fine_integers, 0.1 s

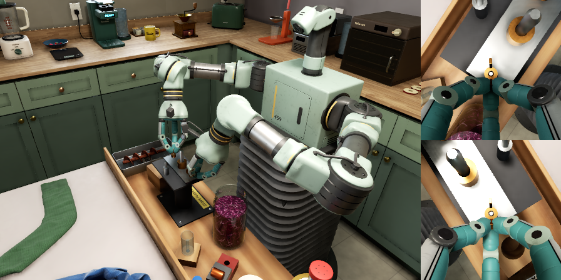R 495 -95 176, 23 38 -90, 50 -83 -23, 0, tips 0 -7 147, 8 5 147, -5 3 145. L 494 50 175, 23 -35 -91, -46 -86 21, 0, tips 0 9 146, 6 -4 146, -5 -3 145. Base. Camera 841 647 725, -46 -71 -54, -84 54 1
49458,-9459,17570,-26946,-6823,-4603,0,0,-693,14672,757,491,14702,-471,257,14484,49427,5031,17509,27427,-6295,4387,0,0,860,14607,649,-366,14648,-452,-261,14510,0,0,0

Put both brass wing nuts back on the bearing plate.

49247,-9286,17435,-27456,-5223,-4887,0,0,148,14236,-188,-464,14010,-197,67,14317,49617,5169,17489,26824,-7883,4201,0,100,-163,14033,-430,816,13769,-27,-38,14282,7,4,2
